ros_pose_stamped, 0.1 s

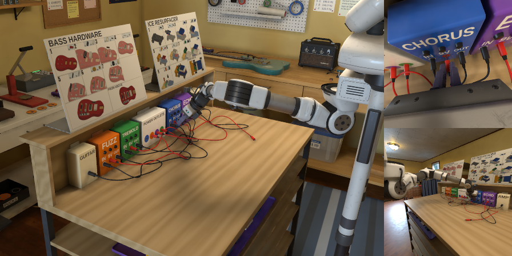R 919 -68 904, 62 0 -79, -1 -100 0, 10. Base. Camera 59 1397 1600, 44 -81 -39, -87 -49 3
pose: {position: {x: 0.9194, y: -0.0680, z: 0.9045}, orientation: {x: 0.945, y: -0.002, z: 0.326, w: 0.002}}
gripper: {position: 0.0105}
base: {forward: 0.0000, left: 0.0000, turn_left: 0.000}

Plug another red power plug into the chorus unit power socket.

pose: {position: {x: 0.9255, y: -0.0685, z: 0.9046}, orientation: {x: 0.945, y: -0.002, z: 0.327, w: 0.002}}
gripper: {position: 0.0000}
